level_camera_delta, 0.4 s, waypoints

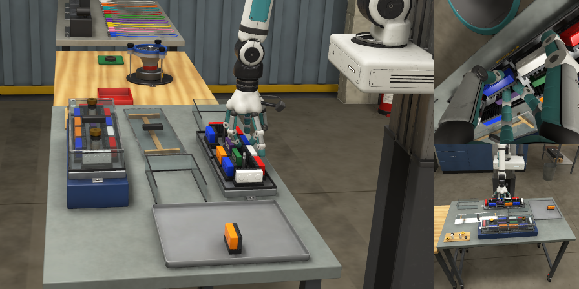R 106 672 1855, 0 100 1, -98 1 -18, 24, tips 0 -21 146, 89 -29 145, 11 15 146, -11 16 146, -89 -29 145. Base. Camera 1583, 2 35 94, 100 -5 0

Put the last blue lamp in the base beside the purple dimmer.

R501499500500500500504t500498500i501500499m501502500r498502500l500500499 B500500500
